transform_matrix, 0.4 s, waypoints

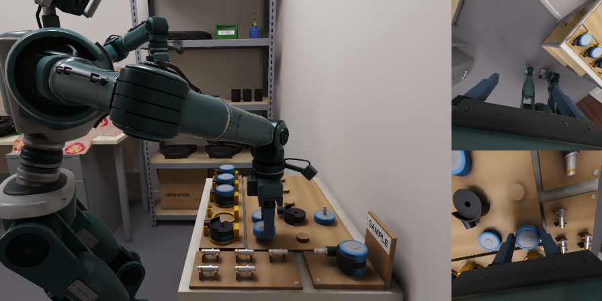R 421 -383 36, 0 1 -100, -42 -91 -1, 49. L 331 217 301, 0 0 -100, 0 -100 0, 110. Base. Camera 104 -907 387, 37 89 -28, 92 -39 -2
right matrix: 0.908 -0.419 0.001 0.421 -0.419 -0.908 0.006 -0.383 -0.002 -0.006 -1.000 0.036; gripper: 0.049
left matrix: 1.000 0.001 -0.001 0.331 0.001 -1.000 0.000 0.217 -0.001 0.000 -1.000 0.301; gripper: 0.110
base: 0.000 0.000 0.000

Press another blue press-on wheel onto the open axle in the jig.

right matrix: 0.908 -0.419 0.000 0.367 -0.419 -0.908 0.007 -0.358 -0.003 -0.006 -1.000 0.073; gripper: 0.037
left matrix: 1.000 0.000 -0.001 0.331 0.000 -1.000 0.000 0.217 -0.001 0.000 -1.000 0.301
